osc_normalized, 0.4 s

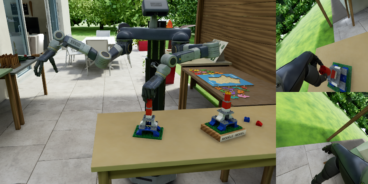R 562 -540 296, 0 0 -100, 91 -41 0, 96, tips 15 -12 123, 21 106 124, 4 106 125, -13 107 122, -28 104 102. L 589 109 199, 0 0 -100, -77 64 -1, 14, tips 15 -27 124, 15 -67 125, 7 -45 62, -10 -43 56, -22 -41 51. Base. Camera 1654 354 632, -91 -26 -33, -28 96 0

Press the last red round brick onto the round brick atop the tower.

[0.000, 0.000, 0.000, 0.000, 0.000, 0.000, -1.00, 0.000, 0.000, 0.000, 0.000, 0.000, 0.000, 0.000, 0.000, 0.000, 0.000, 0.000, 0.000, 0.000, 0.000, 0.000, 0.011, -0.004, 0.037, 0.000, 0.000, 0.000, 0.58, -0.008, 0.083, 0.014, -0.008, -0.084, 0.014, 0.000, 0.000, 0.000, 0.000, 0.000, 0.000, 0.000, 0.000, 0.000, 0.000, 0.000, 0.000]
